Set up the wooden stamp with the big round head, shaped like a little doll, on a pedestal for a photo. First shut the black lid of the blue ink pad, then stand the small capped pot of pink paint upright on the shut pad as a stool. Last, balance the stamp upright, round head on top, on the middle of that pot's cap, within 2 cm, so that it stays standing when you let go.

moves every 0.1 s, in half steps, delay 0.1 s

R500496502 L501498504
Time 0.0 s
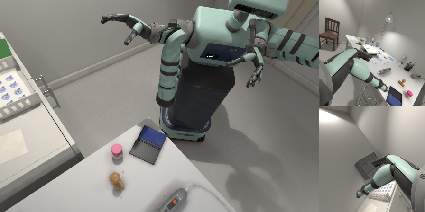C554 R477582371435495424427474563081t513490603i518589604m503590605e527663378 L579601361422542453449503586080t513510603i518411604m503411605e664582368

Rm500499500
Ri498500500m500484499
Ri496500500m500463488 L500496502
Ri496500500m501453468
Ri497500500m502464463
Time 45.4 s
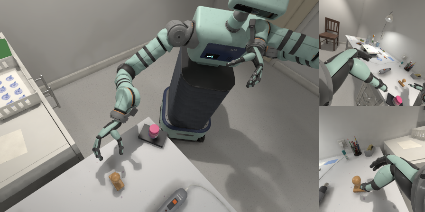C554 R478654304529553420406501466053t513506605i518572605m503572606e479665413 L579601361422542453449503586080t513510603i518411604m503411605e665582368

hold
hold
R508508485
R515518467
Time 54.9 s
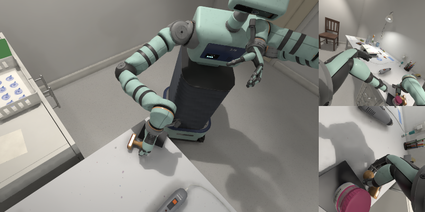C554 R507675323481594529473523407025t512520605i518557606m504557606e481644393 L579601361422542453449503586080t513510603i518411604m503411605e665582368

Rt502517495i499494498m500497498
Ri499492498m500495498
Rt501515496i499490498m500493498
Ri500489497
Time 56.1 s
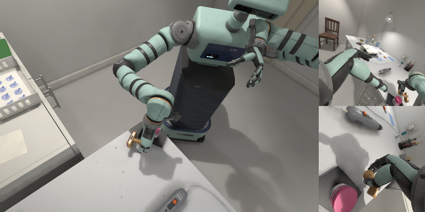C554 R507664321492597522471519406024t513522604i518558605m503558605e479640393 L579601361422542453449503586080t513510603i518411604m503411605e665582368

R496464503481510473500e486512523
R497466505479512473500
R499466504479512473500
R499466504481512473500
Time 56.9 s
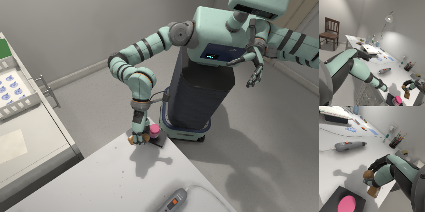C554 R506650321534593489459504409024t512522604i518558605m503558605e471643406 L579601361422542453449502586080t513510603i518411604m503411605e665582368

R501472508479510473500e502534522
R502474510481512473500e506538521
R504478512481512473500
R504480513479512473500
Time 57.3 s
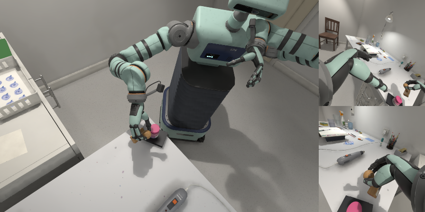C554 R507644322551581472452500412024t512522604i518558605m503558605e471650411 L579601361422542453449503586080t513510603i518411604m503411605e665582368

R507480519479512473500
R510480523481510473500
R513484528481510473500
R516488534479512473500
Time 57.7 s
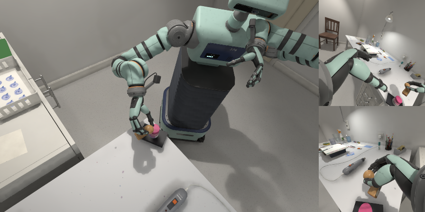C554 R508640326563564455444497417024t512522604i518558605m503558605e472658418 L579601361422542453449502586080t513510603i518411604m503411605e665582368

R518492537479512473500
R520494537479510473500e542566532
R518498536482510475500e548566531
R518500534484510476500
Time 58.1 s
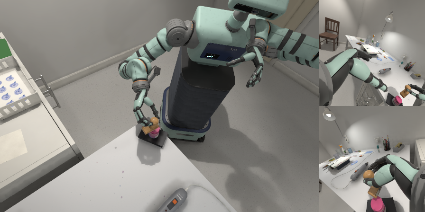C554 R512638333569542441436497423024t512522604i518558605m503558605e479672426 L579601361422542453449502586080t513510603i518411604m503411605e665582368

R514504526487508480500
R512508520489506486500
R508516513493502493500
R505520507498500498500
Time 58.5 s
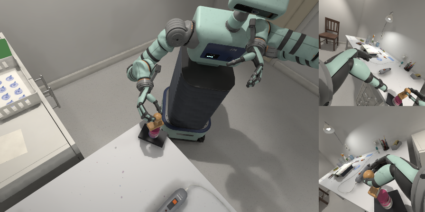C554 R515640338570527434431499427024t512522604i518558605m503558605e488682433 L579601361422542453449503586080t513510603i518411604m503411605e665582368

R503512504
hold
hold
hold
R502500502
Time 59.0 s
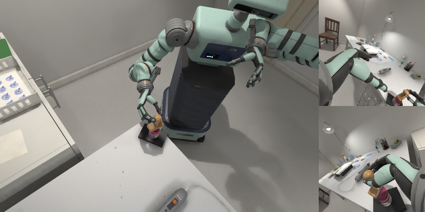C554 R515643338570526434432499427024t512522604i518558605m503558605e491685436 L579601361422542453449503586080t513510603i518411604m503411605e665582368

R502504502
R500506502
R500506502
R503508504
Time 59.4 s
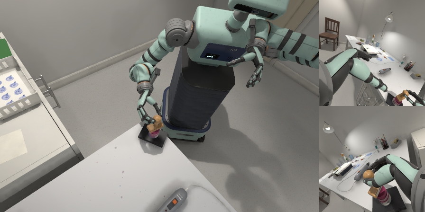C554 R515644338570526434432499427024t512522604i518558605m503558605e491685437 L579601361422542453449503586080t513510603i518411604m503411605e665582368

R503508504
R502508502
R502508502
R502506502
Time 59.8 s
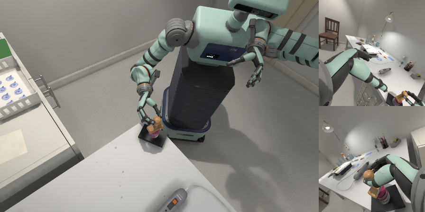C554 R515647338570526434432499427024t513522604i518558605m503558605e493686439 L579601361422542453449503586080t513510603i518411604m503411605e665582368

R500508502
R500496500t499516495
R502492500
hold
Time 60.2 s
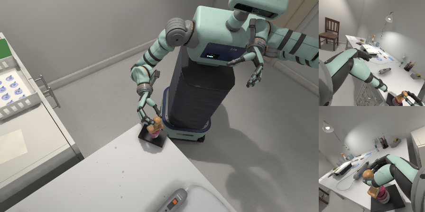C554 R515647338570526434432499427023t514522604i519558605m503558605e493687439 L579601361422542453449502586080t513510603i518411604m503411605e665582368

hold
hold
hold
Rt499508498i499495499m501497499
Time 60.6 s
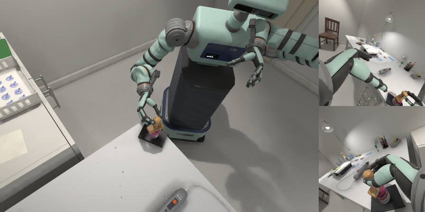C554 R515647338570526434432499427023t513522604i519558605m503558605e493687439 L579601361422542453449503586080t513510603i518411604m503411605e665582368

Rt501500500i500500501m500499500
Rt500499500i500501500m500501500
Rt500499500i500501500m500502500
Rt500498500i500502500m500502500
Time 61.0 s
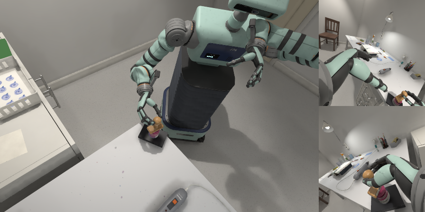C554 R515647338570526434432499427026t514520604i519559605m503559605e493687439 L579601361422542453449502586080t513510603i518411604m503411605e665582368

Rt500498500i500503500m500503500
Rt500491500i500509500m500508500
Rt499487500i500513500m500512500
Ri499509500
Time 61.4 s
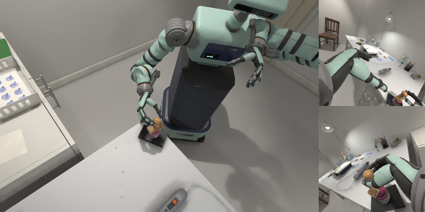C554 R515647338570526434432499427037t514515605i519565605m503565605e493687439 L579601361422542453449503586080t513510603i518411604m503411605e665582368

hold
hold
hold
R495494507
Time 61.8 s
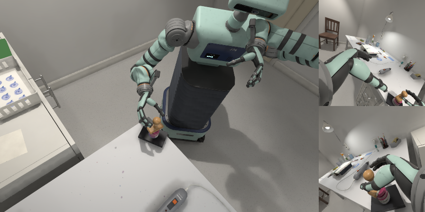C554 R515647338570526434432499427053t513507604i518572605m503572605e493687439 L579601361422542453449503586080t513510603i518411604m503411605e665582368

R486490514
R479484522
R474478529
R471468531
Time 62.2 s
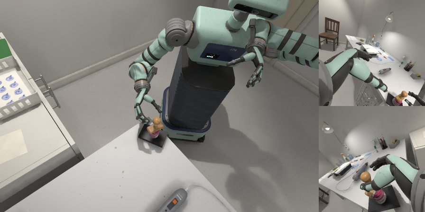C554 R511645342570526434432499427053t513506604i518572605m503573605e490685442 L579601361422542453449503586080t513510603i518411604m503411605e665582368

R465454534
R464446537
R467444536
R472450529
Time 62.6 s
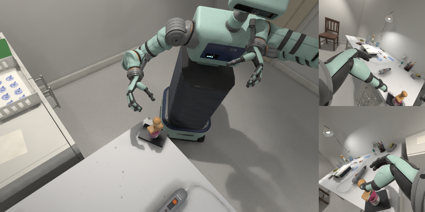C554 R503635349570526434432499427053t513506604i518572605m503573605e482678447 L579601361422542453449503586080t513510603i518411604m503411605e665582368

R479460522
R488474514
R495488509
hold
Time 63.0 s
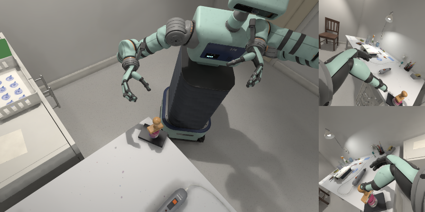C554 R499629353570526434432499427053t513506604i518572605m503573605e476671450 L579601361422542453449503586080t513510603i518411604m503411605e665582368

R502496502
hold
hold
hold
